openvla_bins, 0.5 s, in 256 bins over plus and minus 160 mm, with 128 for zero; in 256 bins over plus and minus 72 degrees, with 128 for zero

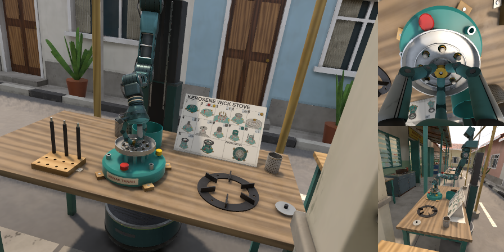R -218 65 1034, -11 92 38, -47 -38 79, 21, tips 0 -19 151, 16 9 151, -16 10 152. Base. Camera 595, 12 -92 -36

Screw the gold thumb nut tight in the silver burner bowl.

129 120 125 134 87 112 52 128 117 131 139 135 132 116 135 132 128 128 128
